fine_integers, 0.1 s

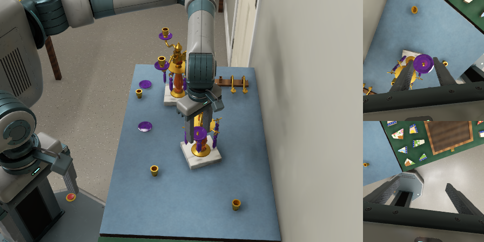R 478 -211 1179, 0 0 -100, 0 -100 0, 128. L 552 284 989, -2 6 -100, -35 -94 -5, 54. Base. Camera 893 -414 1821, -35 61 -71, 87 50 0
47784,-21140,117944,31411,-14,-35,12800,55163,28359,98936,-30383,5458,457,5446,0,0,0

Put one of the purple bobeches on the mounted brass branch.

47789,-21129,117944,31410,-14,-43,12800,55141,28412,98942,-30381,5458,460,6846,-1,1,-4
